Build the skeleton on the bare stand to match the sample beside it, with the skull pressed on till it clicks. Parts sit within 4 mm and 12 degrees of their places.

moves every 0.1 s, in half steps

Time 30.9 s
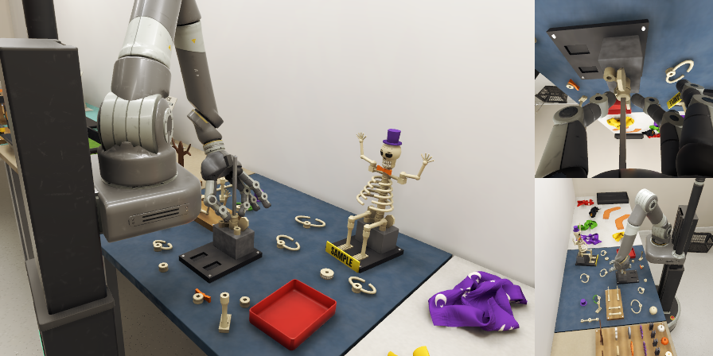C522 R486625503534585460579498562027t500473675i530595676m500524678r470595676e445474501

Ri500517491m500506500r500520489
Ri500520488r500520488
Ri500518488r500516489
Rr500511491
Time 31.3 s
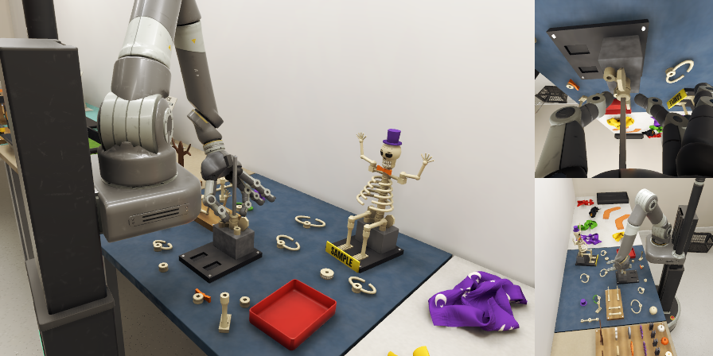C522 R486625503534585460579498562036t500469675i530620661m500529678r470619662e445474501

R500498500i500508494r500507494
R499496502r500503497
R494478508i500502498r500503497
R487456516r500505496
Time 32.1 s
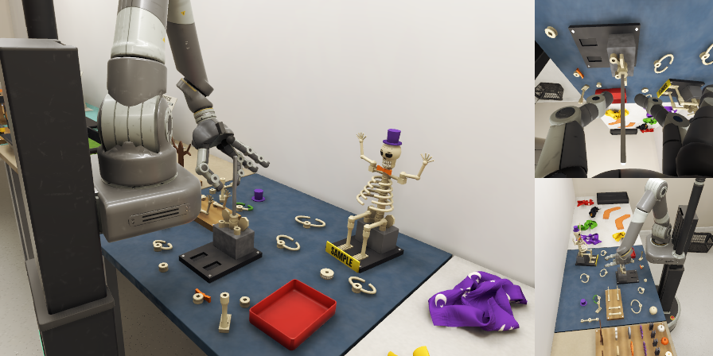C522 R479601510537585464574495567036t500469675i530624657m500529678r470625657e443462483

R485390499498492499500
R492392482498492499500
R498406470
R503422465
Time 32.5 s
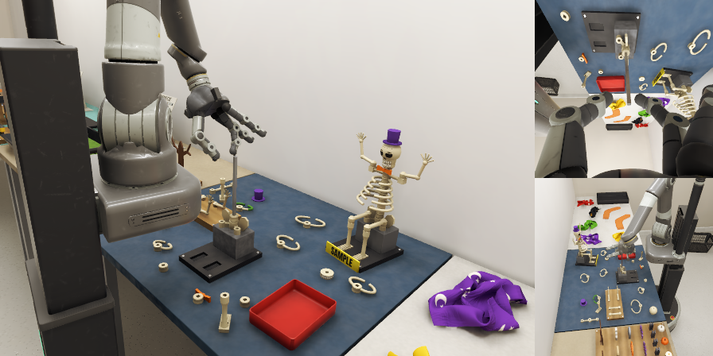C522 R478579505539586467571495570036t500469675i530624657m500529678r470625657e443454458

R503442472
R503460481
R501480489
hold
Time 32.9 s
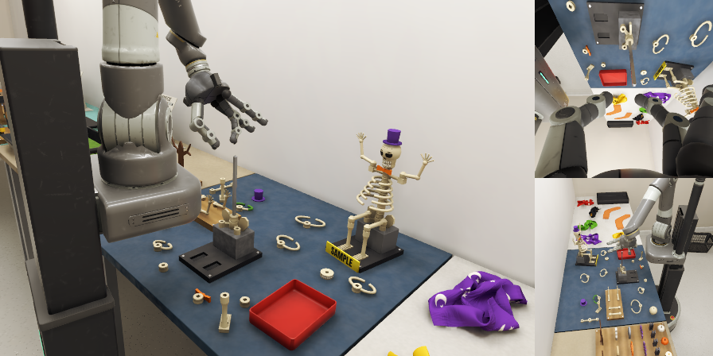C522 R478571501539585466571495570036t500469675i530624657m500529678r470625657e444452447

hold
hold
B499500500
B491500500
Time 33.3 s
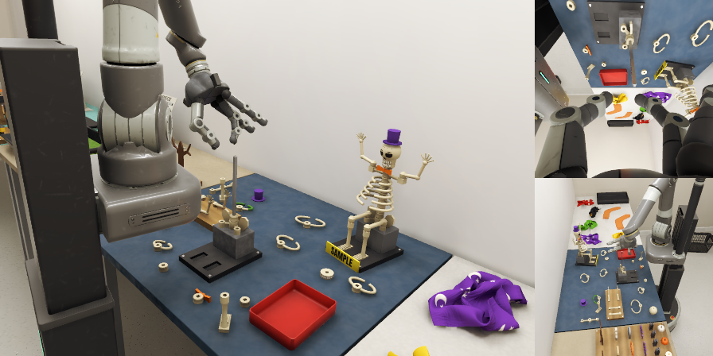C522 R478572501539585465571496570036t500469675i530624657m500529678r470625657e444452448

B478500500
B463500500
B452500500
B447500499
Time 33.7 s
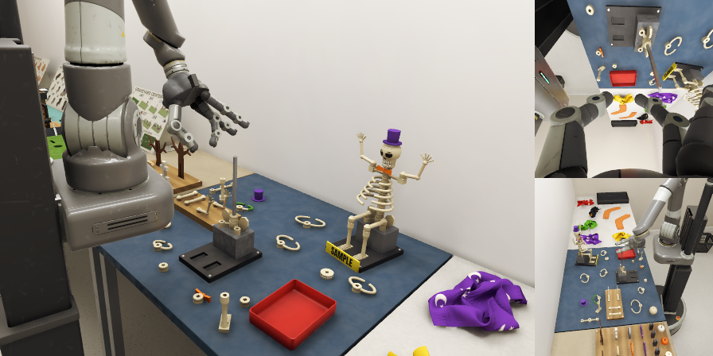C522 R463572491539585465572496570036t500469675i530624657m500529678r470625657e432452439

B448500499
R502500501 B453500499
B463500499
B477500500
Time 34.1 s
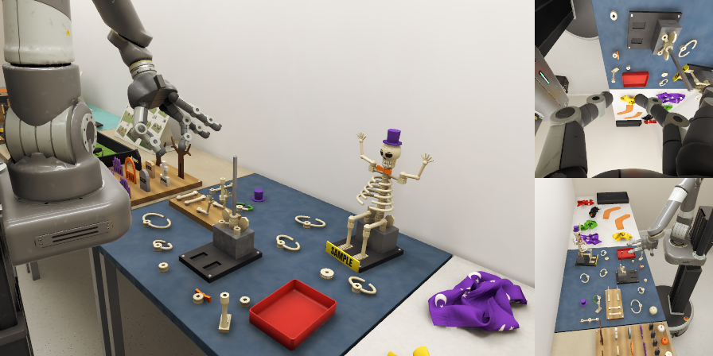C522 R448571480540585465572495570036t500469675i530624657m500529678r470625657e415452427

hold
hold
hold
hold
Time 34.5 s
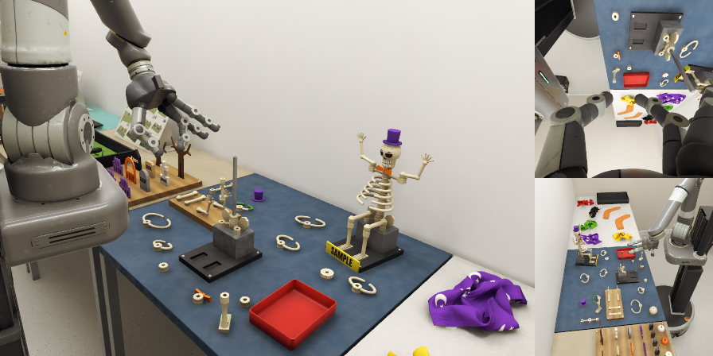C522 R448572480539585465572496570036t500469675i530624657m500529678r470625657e413452426

R495522497
R496552500
R493580505
R490598506500498500500
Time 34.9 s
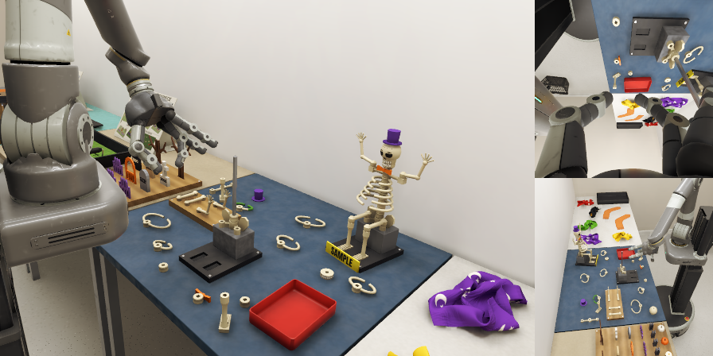C522 R446585480540585464572496570036t500469675i530624657m500529678r470625657e412453436

R489610508502496501500
R491614509504496502500
R488616505504496502500
R487616500504494502500
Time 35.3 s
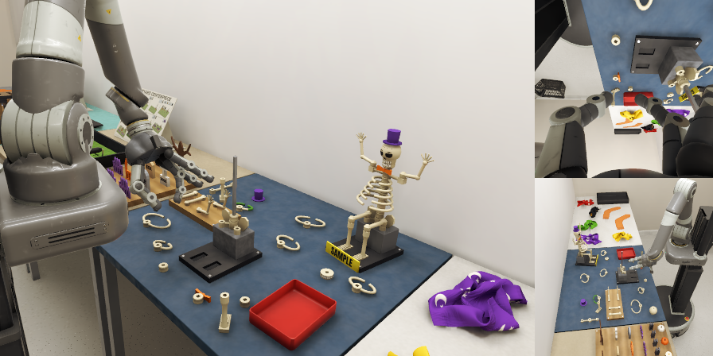C522 R444608482540585465570496571036t500469675i530624657m500529678r470625657e410462460

R486616492504494502500
R484610487504496502500
R485598485
R489584487504498502500
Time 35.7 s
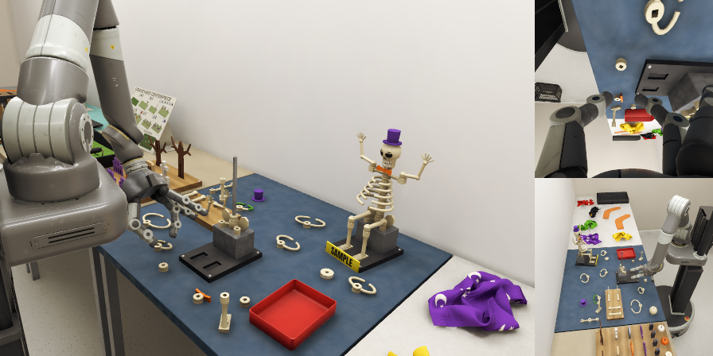C522 R441635479541585467568496573036t500469675i530624657m500529678r470625657e405477483

R493564492
R497544496
R500522500
hold
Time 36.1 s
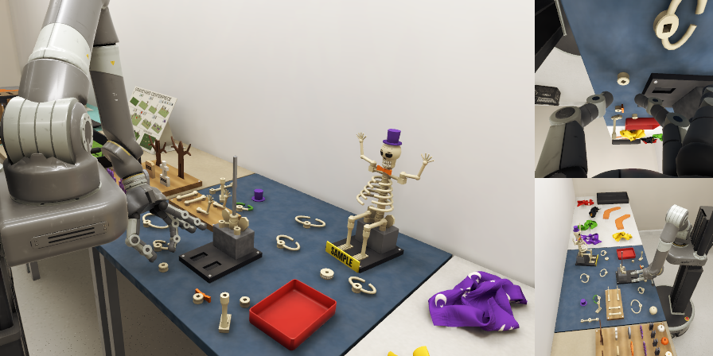C522 R440643479541585468568496573036t500469675i530624657m500529678r470625657e401486491

hold
hold
R504514497
R504530497
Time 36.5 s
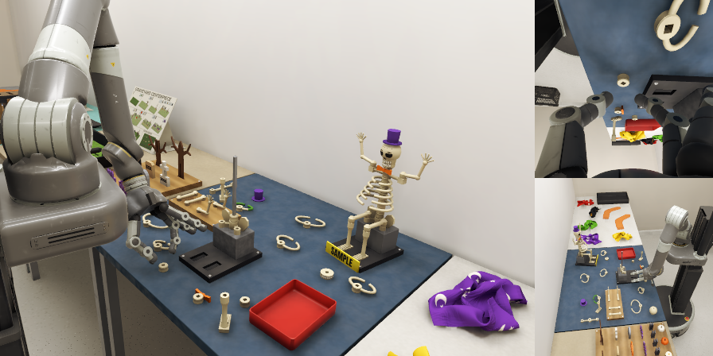C522 R441645478541585468568496573036t500469675i530624657m500529678r470625657e401487492

R503536499
R500534500
R500526500
R500518500
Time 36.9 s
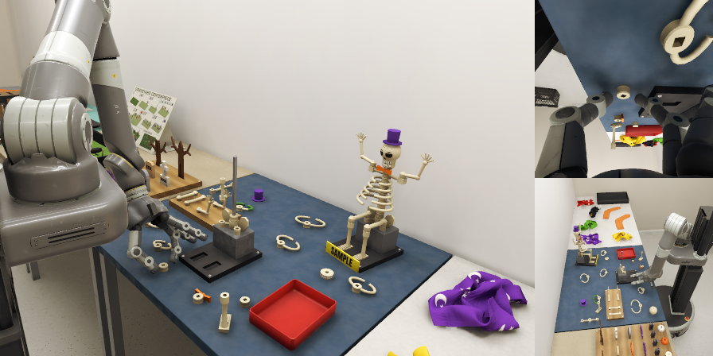C522 R441651478541585468568496573036t500469675i530624657m500529678r470625657e399494497

hold
R500502500
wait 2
Rt500507500m500492500
Rt500511500m500488500
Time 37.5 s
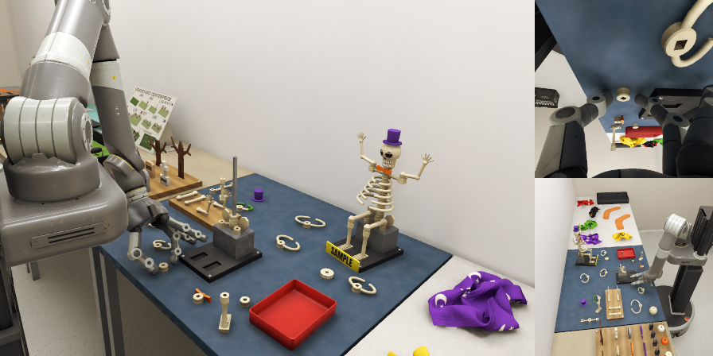C522 R441653478541586468568495574034t500470675i530624657m500528678r470625657e398496498

Rt500511500m500488500
Rt500502500m500497499
Rt500505498i500496504m500490496r500496503
Rt500510496i500493506m500482492r500493506
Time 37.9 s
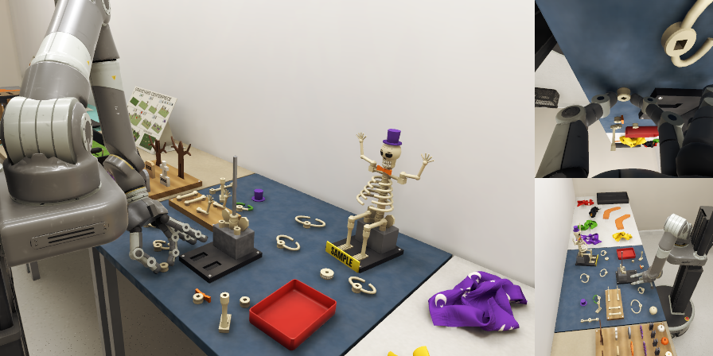C522 R441653478541586468568495574020t500477676i530624658m500520678r470623658e398496498

Rt500514495i500493506m500478491r500493506
Rt500514495i500492506r500492506
R502486501t500515494i500492506r500492506
R507464504502498501500i500492506r500492506
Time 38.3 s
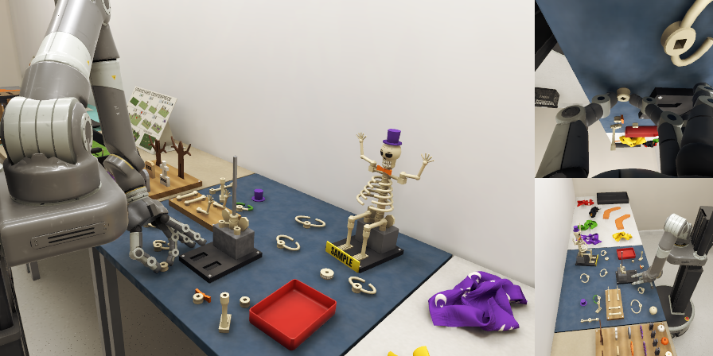C522 R441651478541585468568495574018t500478675i530614666m500518677r470614666e399494497

R517438511502492501500i500492505r500492505
R531414519500486500500i500492505r500492505
R539400528498482499500r500493504
R543394530498480499500t500514495i500494504r500493504
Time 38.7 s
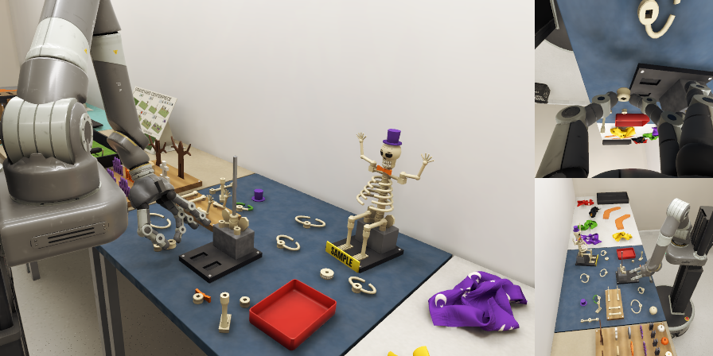C522 R447634483543586473560495580017t500478675i530605672m500519677r470605672e405478483

R545392531499478497500
R546392529499476497500
R547392530498476499500i500500499r500497501
R548392533498476499500
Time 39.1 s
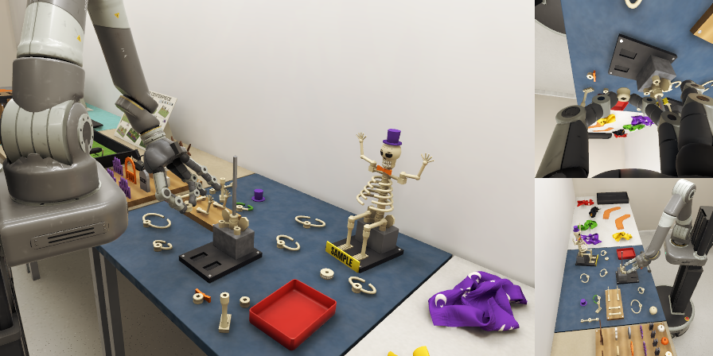C522 R457609490547586481545495589017t500478675i530601674m500519677r470599675e411462460

R551394532499478497500i500501499r500497501
R554394531499478497500i500496502r500496501
R560398532499478497500
R568404530499478497500
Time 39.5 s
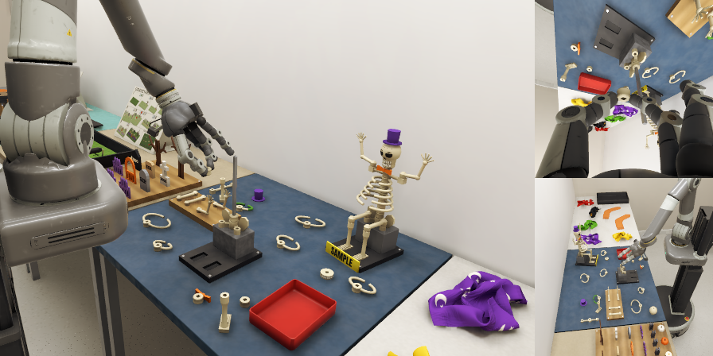C522 R469586497550586490528495596017t500478675i530599675m500519677r470594676e415454439

R572416527499484497500
R573432525499492497500i500498501
R556466519
R529506509
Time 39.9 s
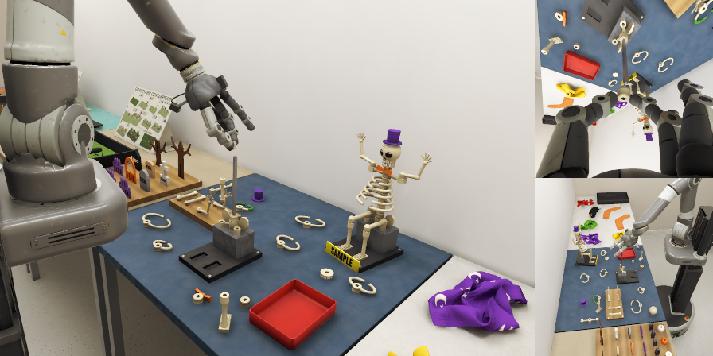C522 R484572502551586494520495598017t500478675i530596676m500519677r470594676e417453434

R509522505
R502514501
hold
hold
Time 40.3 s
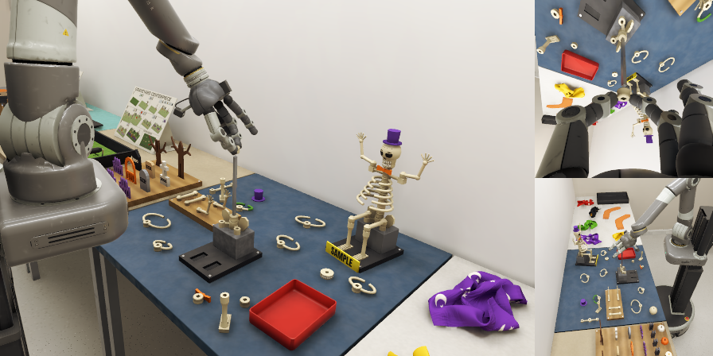C522 R485575502552585494521495598017t500478675i530596676m500519677r470594676e417454437

hold
R499502502498498499500
R498506504494498499500
R498508504492500498500
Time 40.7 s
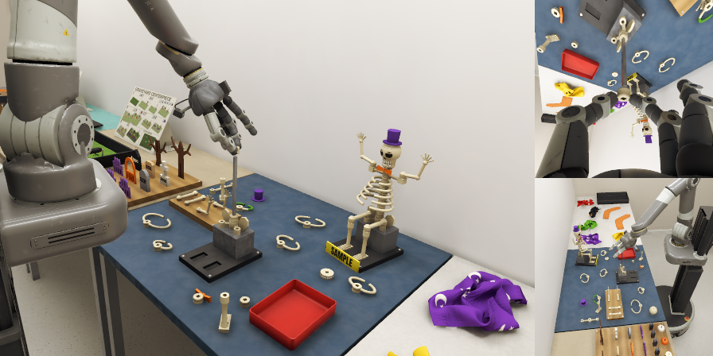C522 R485575502552585493520496598017t500478675i530596676m500519677r470594676e417454438

R500508504
R500508500
R499508497
R501508498
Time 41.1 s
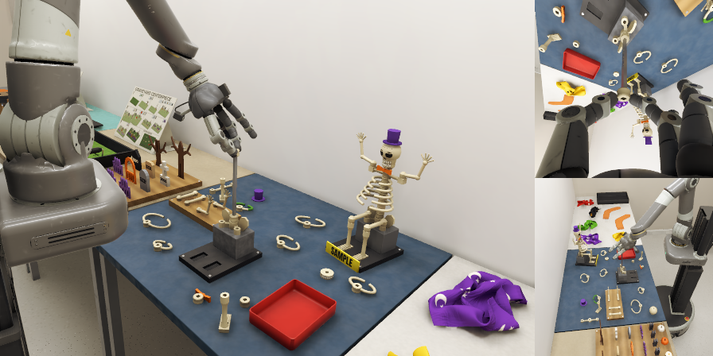C522 R485577502553584490520499598017t500478675i530596676m500519677r470594676e417455441

R500508500
R500508500
R500508500
hold
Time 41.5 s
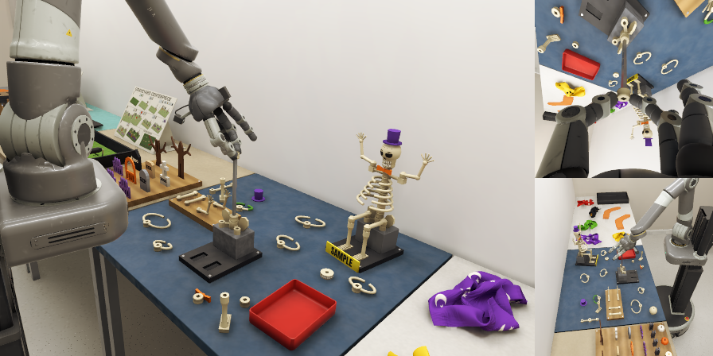C522 R485579503553584491520499598017t500478675i530596676m500519677r470594676e417455442

R498502499
hold
hold
R500530500
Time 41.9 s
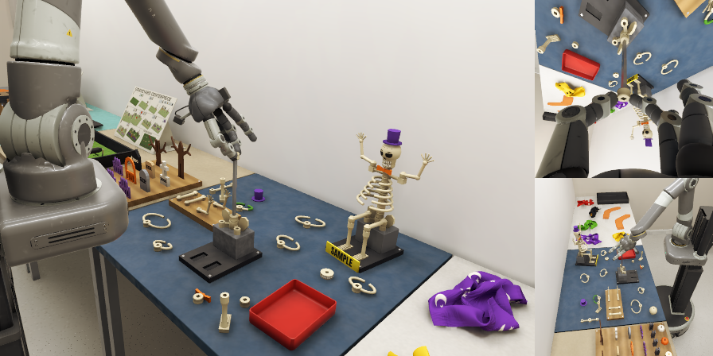C522 R485580503553584491520498598017t500478675i530596676m500519677r470594676e417455442

R500564500
R500586500
R498594499e498532580
R498596499
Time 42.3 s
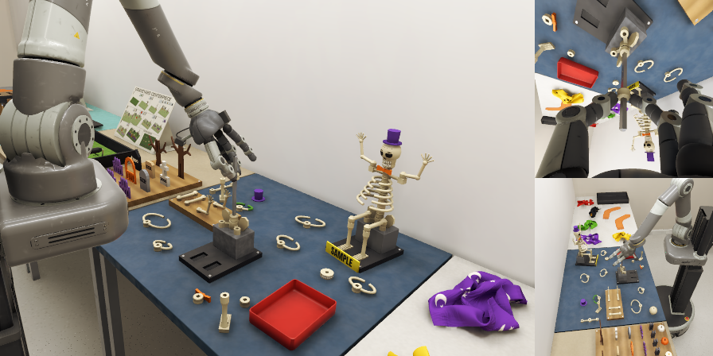C522 R485597502553584490520499598018t500478675i530596676m500519677r470594676e418460457

R497594501
R498588499
R498576499
R498556499
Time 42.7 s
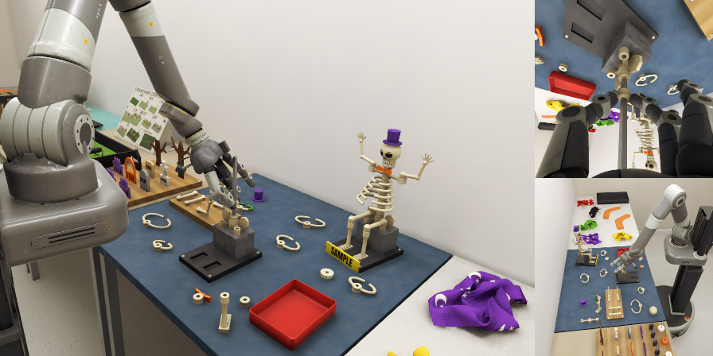C522 R485616502553584490520499598018t500478675i530596676m500519677r470594676e418471475

R500536500
R500516500
R498504499
hold
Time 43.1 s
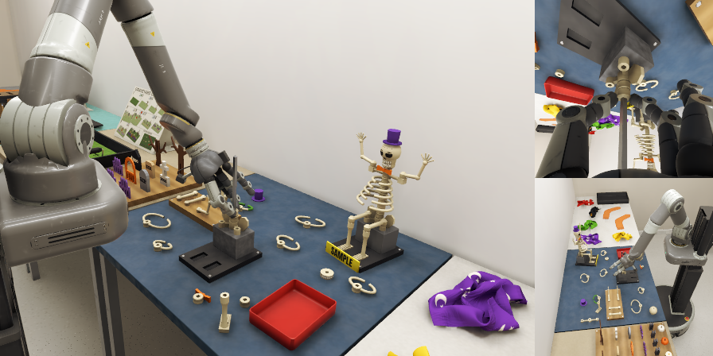C522 R485621502553584490520499598018t500478675i530596676m500519677r470594676e417474479

hold
Rt500507497m500489496
Rt500501500m500499500
Rt500498500m500501500
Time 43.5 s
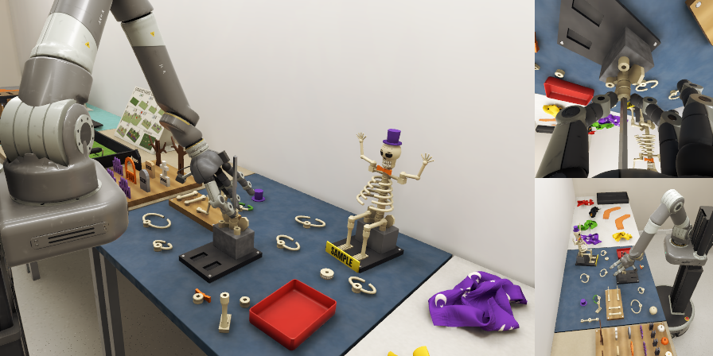C522 R485621502553584491520499598020t500477675i530596676m500521678r470594676e417474479

R499500502t500497500m500502500
Rt500496500m500503500
Rt500493500i500508496m500507500r500509496
Ri500517490r500519490
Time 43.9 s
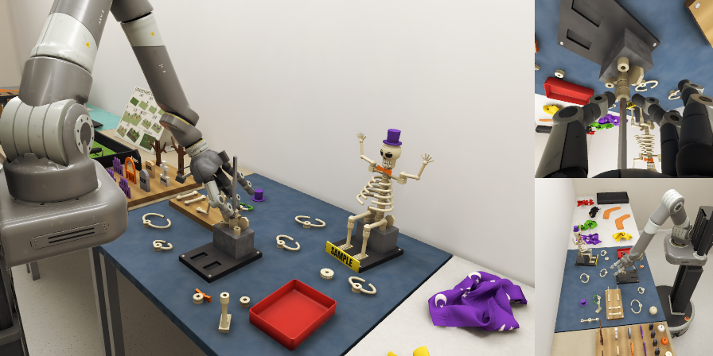C522 R485621503553584491520499598030t500472676i530600674m500525678r470599674e417474479

Ri500521487m500505500r500518490
Ri500518487r500516489
Ri500512490r500513491
Ri500507494r500510493
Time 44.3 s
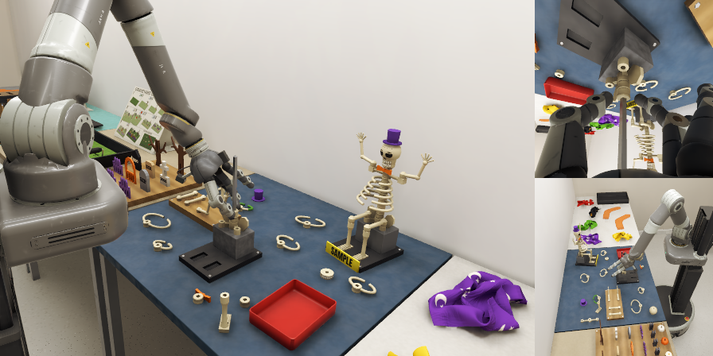C522 R485621503553584491520499598036t500469676i530621660m500529678r470620661e417474479

Ri500505496r500506495
R498486499r500502498
R494464499500502500500r500502498
R506438497501506498500r500505496
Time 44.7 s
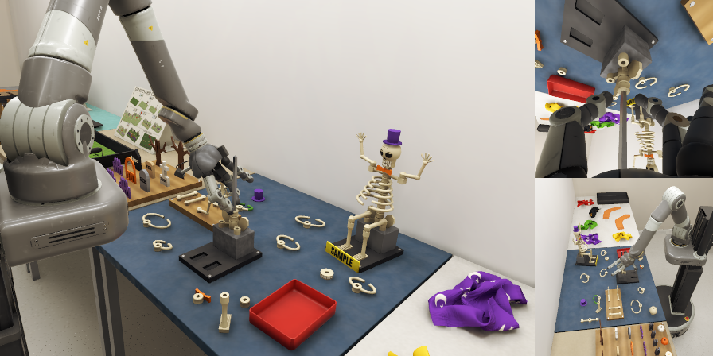C522 R484618503553584490520498598036t500469676i530625657m500529678r470621660e417471476

R536418492504514497500
R562412486505520496500r500502498
R577412480505524496500
R577428462504526497500
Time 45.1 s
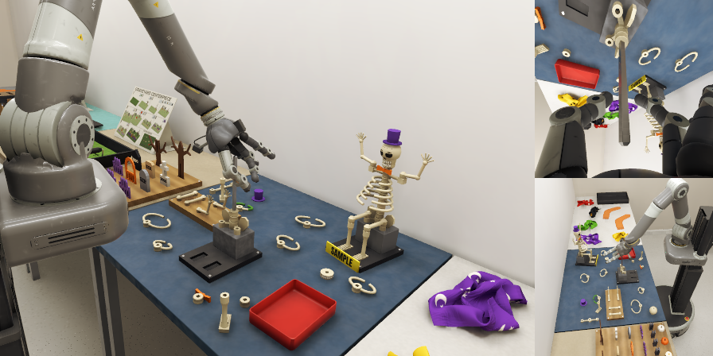C522 R498596499553584486536493593036t500469676i530625657m500529678r470624657e422463461

R571454436504526497500
R551492414503526499500
R518534403502526501500
R493564403502524501500
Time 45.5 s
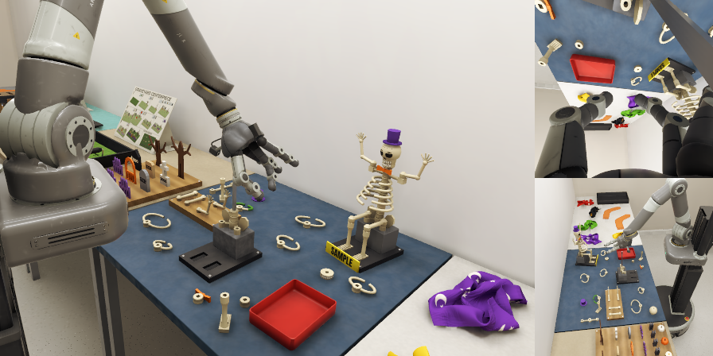C522 R506596481549584478552492585036t500469676i530625657m500529678r470624657e426461456

R483574409501524503500
R477580413500524504500
R476584417497524505500
R477584424498520504500
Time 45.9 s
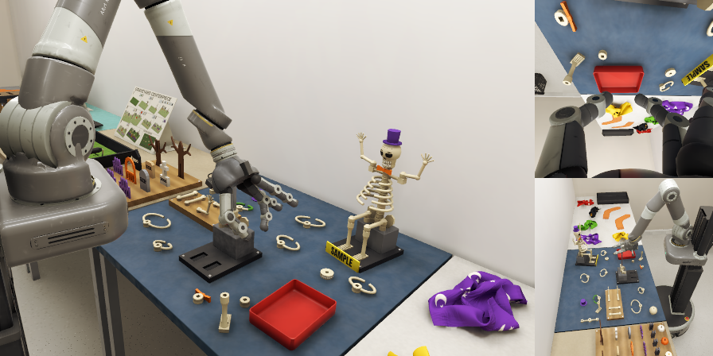C522 R501617459541585468568494573036t500469676i530625657m500529678r470624657e430467467

R480582435499512502500
R482576445499506502500
R487570461
R491564475
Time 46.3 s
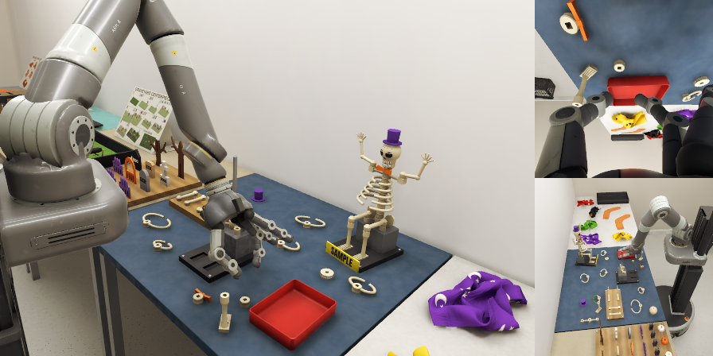C522 R497632449539585466572495570036t500469676i530624657m500529678r470624657e430484488

R492558485502500501500
R498548492
R501534498
R500516500
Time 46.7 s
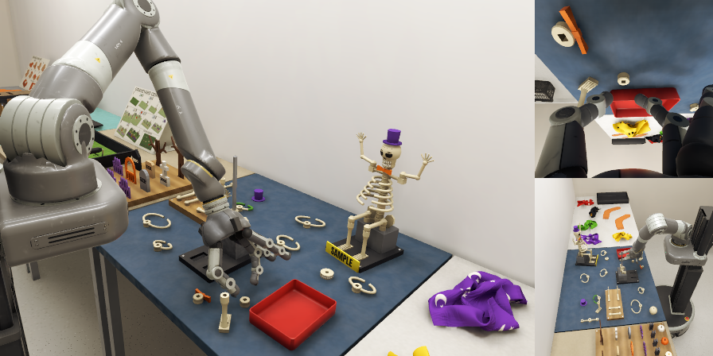C522 R497643447539586466572495569036t500469676i530624657m500529678r470624657e424501501

hold
hold
hold
R504514500
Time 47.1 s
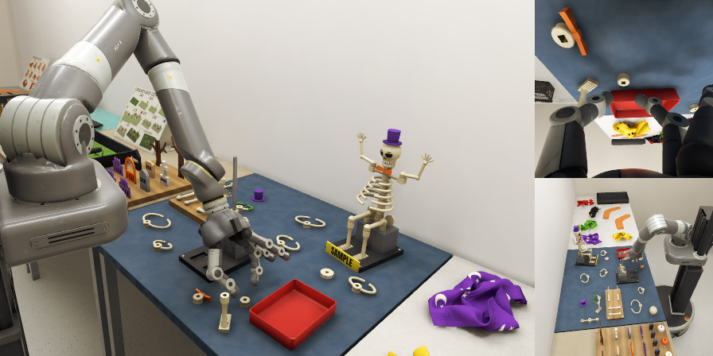C522 R497643447539586466572495569036t500469676i530624657m500529678r470624657e424502502

R505530498498500499500
R505536498
R500534500e490550522
R500524500e491538516
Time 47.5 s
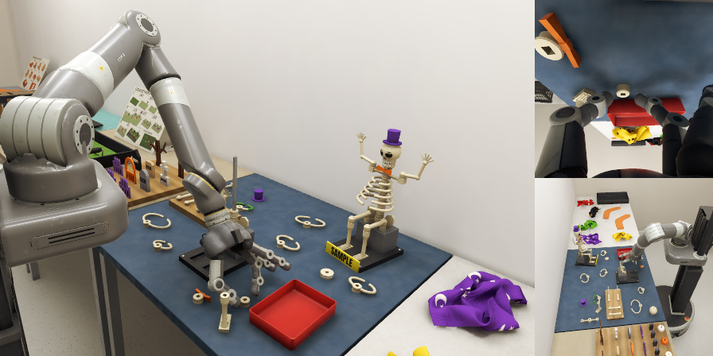C522 R497651447539585465572495570036t500469676i530624657m500529678r470624657e423513507

R500516500e494526511
Re497514505
R500502500
hold
hold
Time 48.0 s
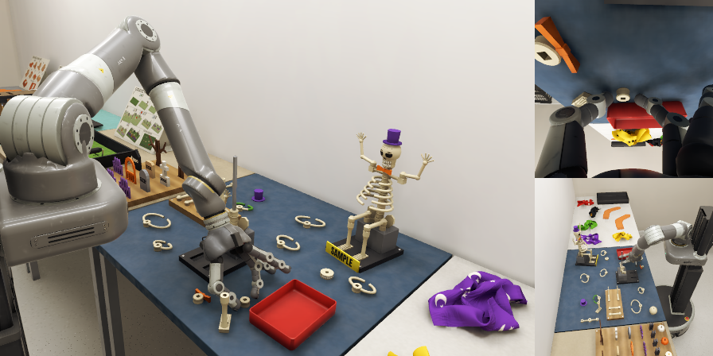C522 R497653447539585465572495569036t500469675i530624657m500529678r470624657e422516509

Rt500507500m500492500
Rt500511500m500488500
Rt500511500m500488500
Rt500502500m500497499
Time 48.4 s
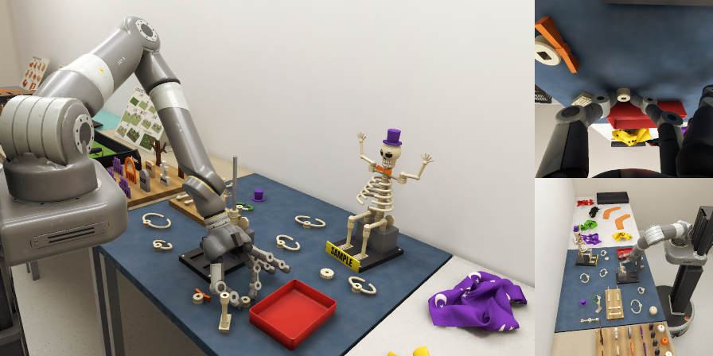C522 R497653447539585466572495569020t500477676i530624657m500521679r470624657e422516509

Rt500505498i500496503m500490496r500496504
Rt500511496i500493506m500481492r500493506
Rt500514494i500493506m500478490r500493506
Ri500492506m500479491r500492506
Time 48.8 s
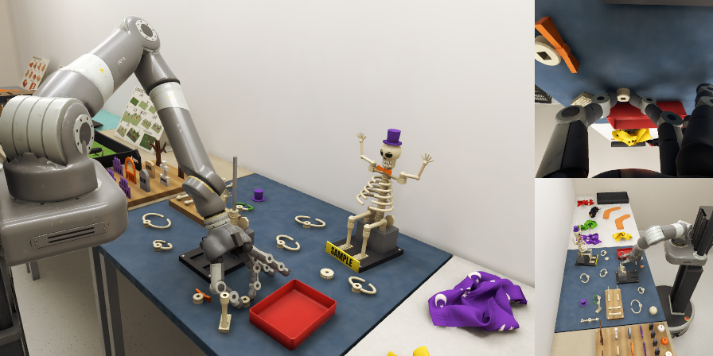C522 R497653447539585466572495570018t500477675i530618663m500518677r470618663e422516509

R500488500t500515494i500492506m500479491r500492506
R502466501i500492506r500492506
R502448505i500492505r500492505
R503440511i500492505r500492505
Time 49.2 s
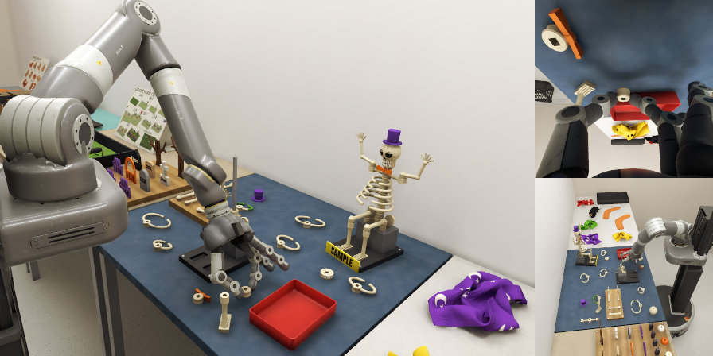C522 R498646448539585466572495570018t500477675i530609669m500518677r470609669e424506504

R505438516t500513496i500493504m500481493
R506434519t500515495i500493504m500479492r500494503
R507426522i500494503e534392398
R506420523r500495502e511406404
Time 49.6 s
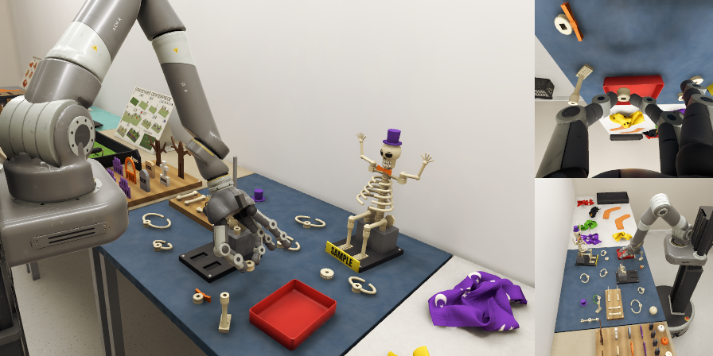C522 R499628453539585466572495570018t500478675i530600674m500519677r470601674e431482485

R504412531i500497501m500478491r500495502e487418409
R500404543499498502500i500496501r500495502e479424405
R494402554e476436405
R490404561e476450419
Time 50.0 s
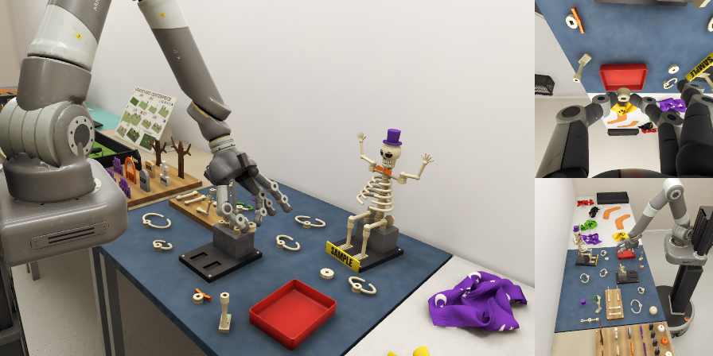C522 R498607463539586467571495571018t500478675i530595676m500519677r470596676e427464463

R484410571498498499500e475466437
R479416577
R474422582
R472428587499498502500
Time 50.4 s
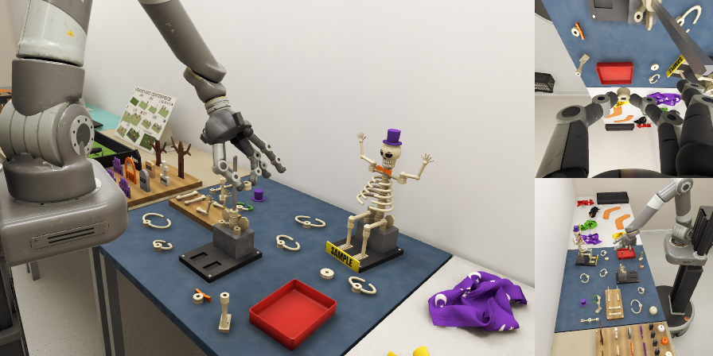C522 R494588479540586467570495572018t500478675i530595676m500519677r470595676e421458451

R471432589
R469432588498498499500
R470440581
R472452573
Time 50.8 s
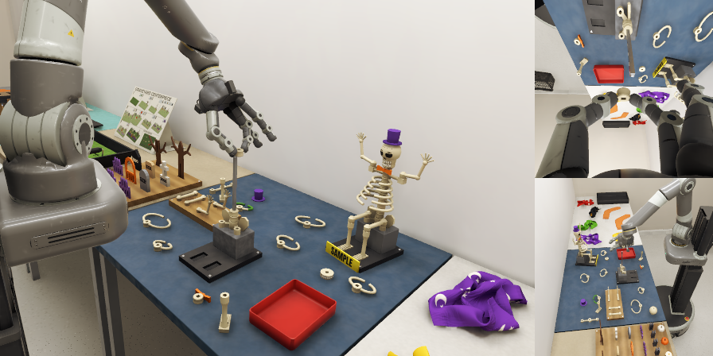C522 R487573497540586467569495573018t500478675i530595676m500519677r470595676e418457450

R481480553
R490516527
R499526506
R502514501t500510497i500499501m500485495r500498501
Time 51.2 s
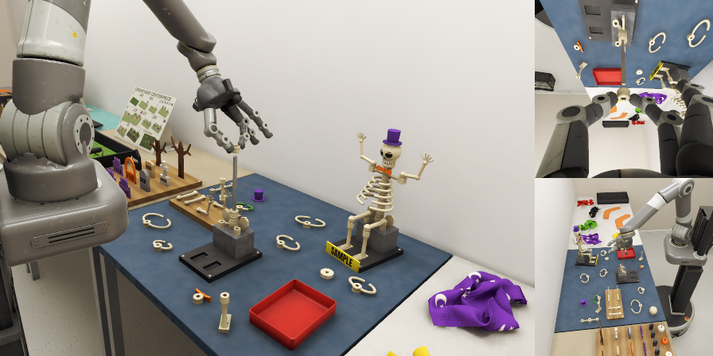C522 R486575503540585467569496572018t500478675i530595676m500519677r470595676e418459455

Rt500509497m500488496
Rt500506498i500498501m500491497
Ri500499500
R499502502498502499500
R497506505496504500500
